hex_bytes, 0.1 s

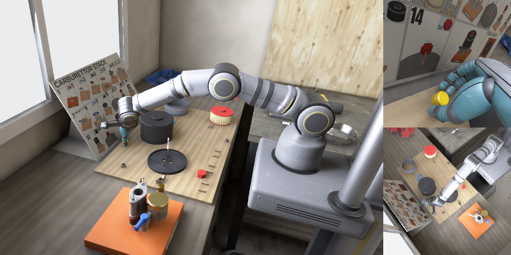R -198 584 885, 0 100 0, -22 0 97, 25, tips 13 21 105, 20 59 105, 6 59 105. Base. Camera 1430, 4 49 87, 100 -9 0

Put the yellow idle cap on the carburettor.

800800800800800800CA4800800800800800800800800800800800800
